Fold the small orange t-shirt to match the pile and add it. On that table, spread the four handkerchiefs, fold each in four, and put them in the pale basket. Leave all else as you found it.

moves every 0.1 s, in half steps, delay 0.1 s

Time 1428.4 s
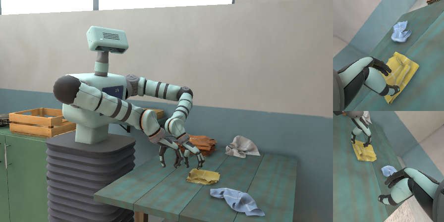C510 R506598530500600500598500518031t513518605i518561605m503561606e422525495 L533620587504600498408505539039t513486604i518435605m503435605e525548665

L497518501499484497500
L497518501
L499520504
L499518504
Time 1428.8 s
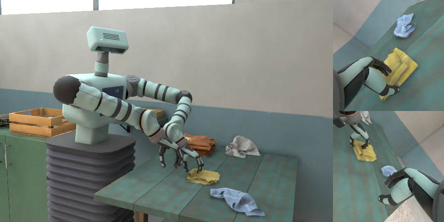C510 R506598530500600500598500518031t513518605i518561605m503561606e421525495 L533625587505600498406506532039t513486604i518435605m503435605e524552662

L499514502
L499510502
L499504504
hold
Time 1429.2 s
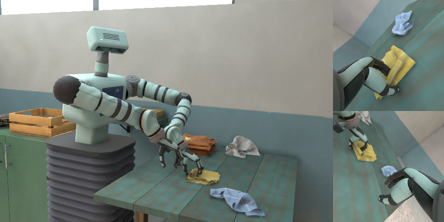C510 R506598530500600500598500518031t513518605i518561605m503561606e422525495 L533628587505600498406506533039t513486604i518435605m503435605e523554662

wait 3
L499500502500500500500t500498500i500502500m500502500
L502500501t500495500i500505500m500505500
Lm500505500
L504500501i500504500m500505500
Lt500495500i500504500m500505500
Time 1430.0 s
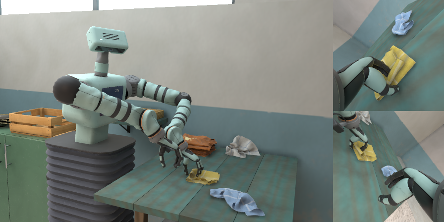C510 R506598530500600500598500518031t513518605i518561605m503561606e422526495 L533628587505600498406505533032t513484604i518440605m503439605e523554662

L504500501i500504500m500505500
Lt500495500i500504500m500505500
L504500501t500495500i500504500m500505500
Lt500494500i500504500m500505500
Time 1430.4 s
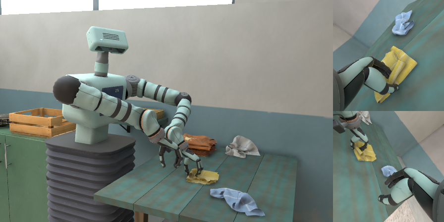C510 R506598530500600500598500518031t513518605i518561605m503561606e422526495 L534628587505600498406505533025t513482605i518444605m503445605e523554662

L504500501t500494500i500505500m500505500
Lt500493500i500505500m500505500
Lt500493500i500505500m500506500
L504500501t500492499i500505500m500506500
